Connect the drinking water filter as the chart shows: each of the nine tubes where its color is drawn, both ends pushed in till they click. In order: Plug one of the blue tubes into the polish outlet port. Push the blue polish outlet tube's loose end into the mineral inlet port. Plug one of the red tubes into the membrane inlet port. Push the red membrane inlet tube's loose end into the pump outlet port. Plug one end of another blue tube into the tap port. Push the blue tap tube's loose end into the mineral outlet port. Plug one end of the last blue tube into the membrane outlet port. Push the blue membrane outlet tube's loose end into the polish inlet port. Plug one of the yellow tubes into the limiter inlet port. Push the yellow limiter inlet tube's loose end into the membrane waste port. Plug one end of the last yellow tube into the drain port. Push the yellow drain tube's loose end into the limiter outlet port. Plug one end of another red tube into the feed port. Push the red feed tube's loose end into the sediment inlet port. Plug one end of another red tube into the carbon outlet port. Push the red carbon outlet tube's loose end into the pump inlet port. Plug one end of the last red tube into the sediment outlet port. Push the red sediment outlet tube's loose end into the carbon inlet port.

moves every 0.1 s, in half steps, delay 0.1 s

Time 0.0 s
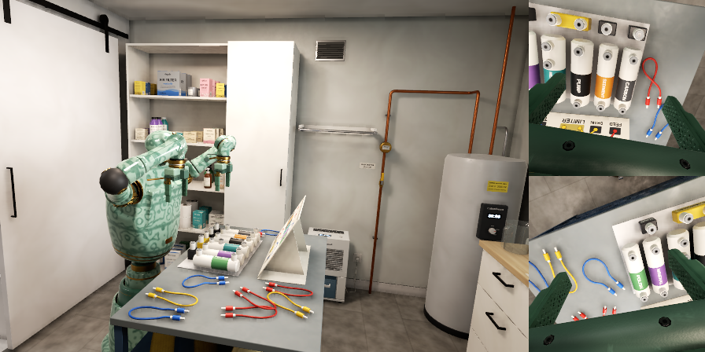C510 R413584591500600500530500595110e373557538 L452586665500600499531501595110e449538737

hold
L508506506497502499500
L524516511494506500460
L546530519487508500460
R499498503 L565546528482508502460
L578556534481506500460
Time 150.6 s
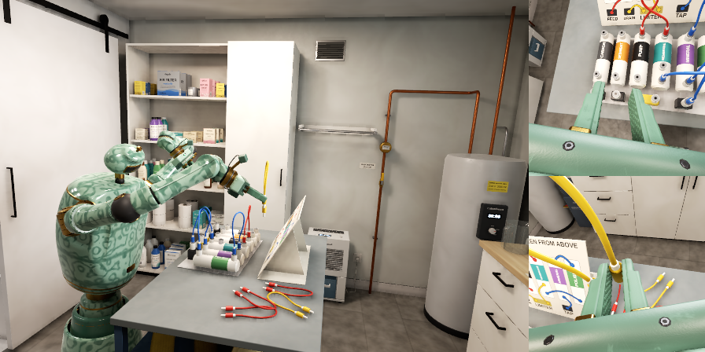C510 R505566542585551516519499402013e397572518 L427569656567574506474531409029e400548721

B504570501
B504570500
B503570500
B503570500
B504571501
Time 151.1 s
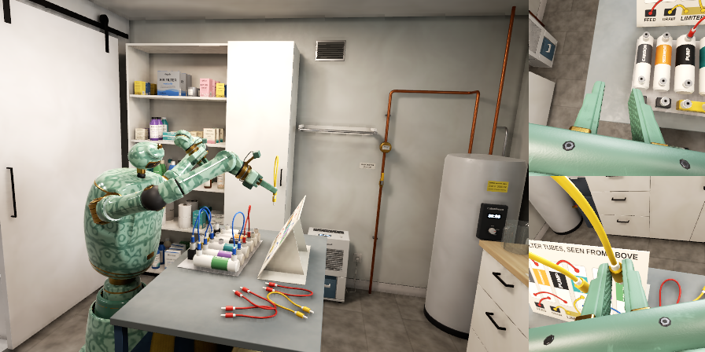C510 R514566574585551516519499402013e405572546 L436569688567574506474531409029e408548750

B504569501
B504567500
B504566500
B503565500
B503563501
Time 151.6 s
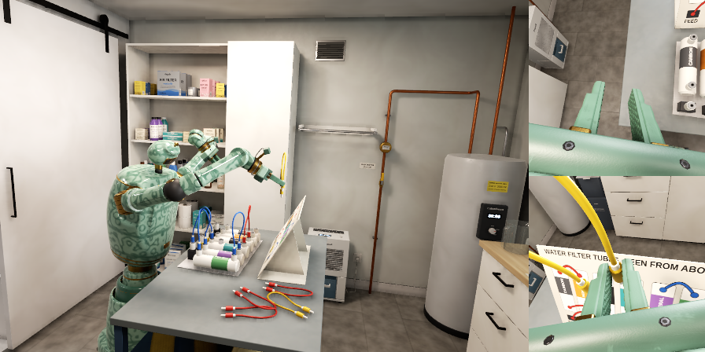C510 R525566612585551516520499402013e417572588 L446569726567574506474531409029e420548792

B503561501
B503559500
B503556500
B503552501
B503549501
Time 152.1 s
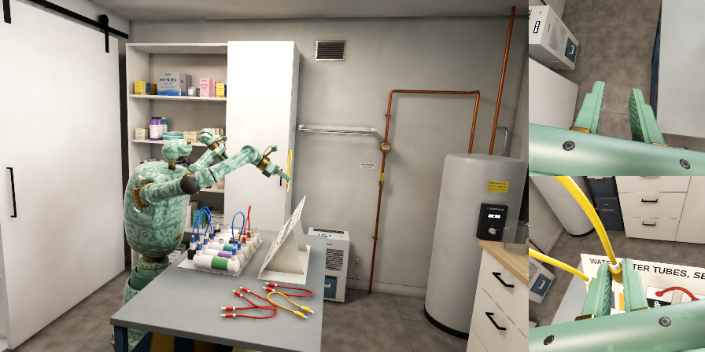C510 R533566640585551516520499402013e424572613 L453569754567574506474531408029e426548816

B503547500
B502542500
B502539500
B502534500
B502530500
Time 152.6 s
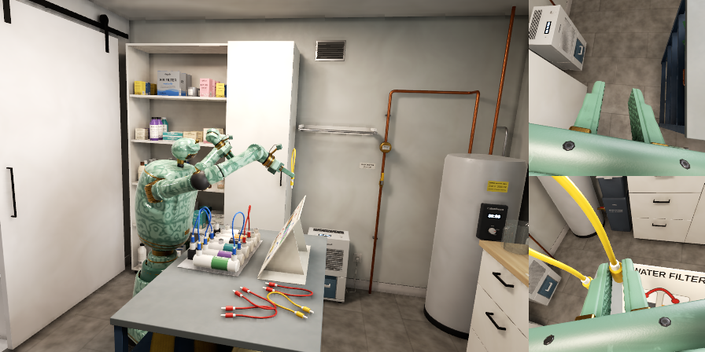C510 R539566662585551517520499402013e430572636 L459569776567574506474531408029e432548839

B501525501
B501522500
B501517500
B501512500
B500507500
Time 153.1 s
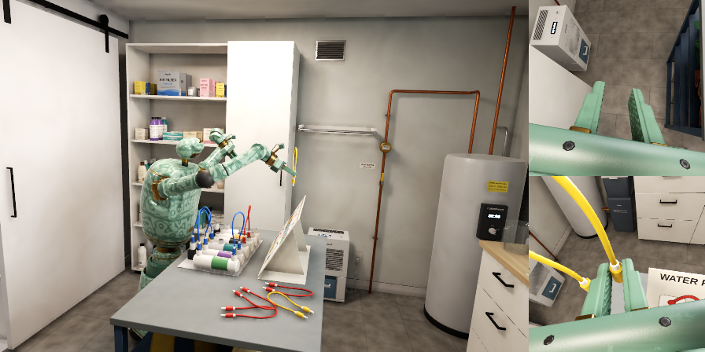C510 R542566674585551517520499402013e434572648 L463569787567574506474531408029e436548852

B500504500
B500503497
B500505491
B500508484
B500512477
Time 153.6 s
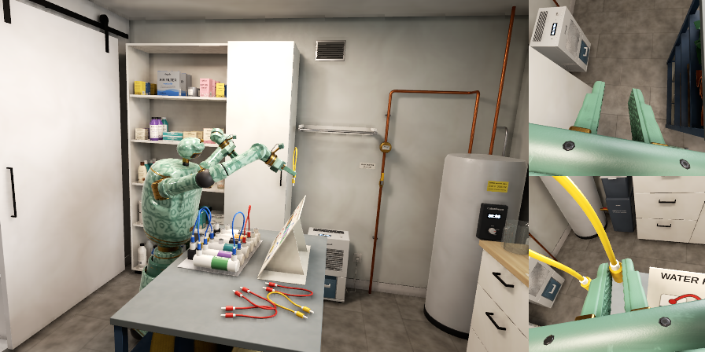C510 R541566673585551515518499402013e433572650 L464569788567574505473531409029e438548854

B500516470
B501520464
B501524458
B501527451
B502529446
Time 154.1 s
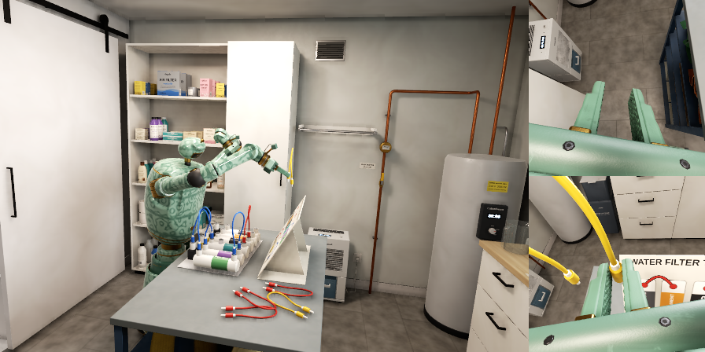C510 R532566660586551504505499400013e423572651 L470569784567574497461531413029e451548853

B502533440
L500500500 B502536436
B502538431
B503540427
B503543424
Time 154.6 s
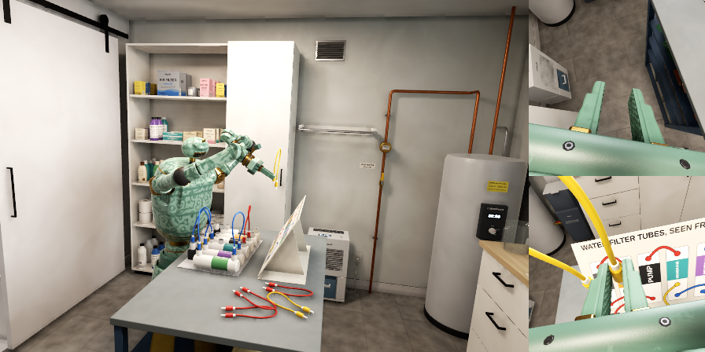C510 R509566638584551482479499402013e400572658 L481569774564574480440531426029e483548844

B503544421
B503546417
B503547415
B504547414
B504547414
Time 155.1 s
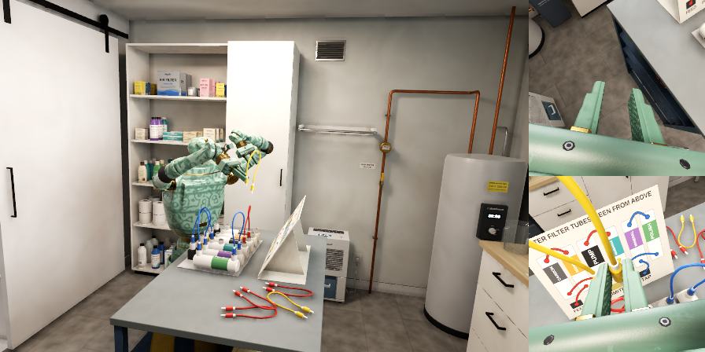C510 R479566622576551460454499411013e382572669 L490569760556574463422531445029e507548830

B504548413
B504549412
B504548414
B503547415
B503546416
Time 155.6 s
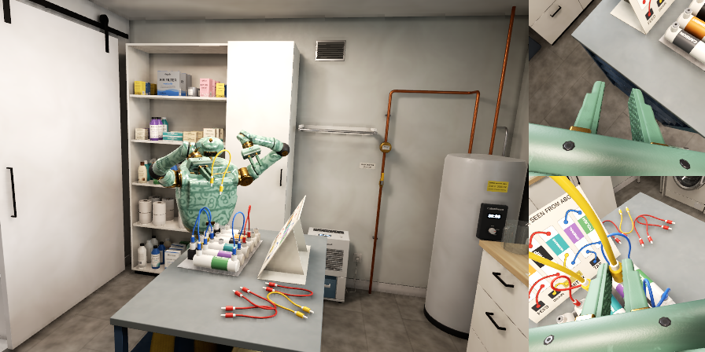C510 R441566614560551438428499430013e364572689 L494569742541574447409531472029e533548803

B503544419
B503544421
B503542426
B503540429
B502537433
